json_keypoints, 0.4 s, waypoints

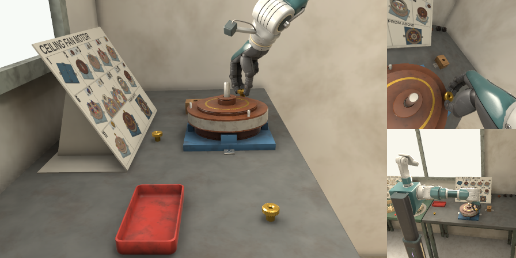R 382 -485 98, 0 0 -100, 45 -89 0, 16, tips 15 29 124, 23 62 125, 6 59 124, -10 41 59, -21 41 53. Base. Camera 457 462 332, 6 -94 -34, -100 -5 -4
{"arm": {"points": [382.4, -484.7, 217.9, 374.2, -468.4, 97.9, 390.4, -500.8, 97.9], "thumb": [15.2, 29.3, 123.8], "index": [23.2, 61.9, 125.0], "middle": [5.9, 59.2, 124.5], "ring": [-9.6, 40.8, 58.6], "little": [-21.1, 40.5, 53.2]}, "base": [0.0, 0.0, 0.000]}

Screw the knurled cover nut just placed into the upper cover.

{"arm": {"points": [383.1, -486.3, 218.2, 383.3, -475.0, 98.3, 382.7, -496.1, 98.2], "thumb": [17.7, 53.2, 115.9], "index": [21.2, 49.3, 120.9], "middle": [5.2, 50.2, 120.0], "ring": [-10.6, 42.3, 55.7], "little": [-21.1, 41.5, 51.2]}, "base": [0.1, -0.1, -0.001]}
